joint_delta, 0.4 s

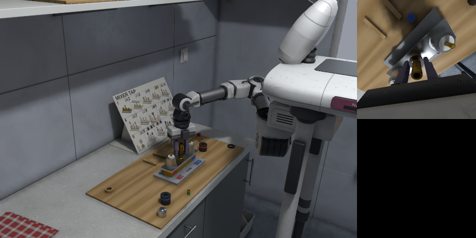R joints 64 104 -86 126 -77 85 92, 621 5 98, 0 0 -100, -50 -87 1, 36. Torso joints 596. Base. Camera -73 1123 801, 50 -78 -39, -84 -55 3

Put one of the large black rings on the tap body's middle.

R497492481504482489503512
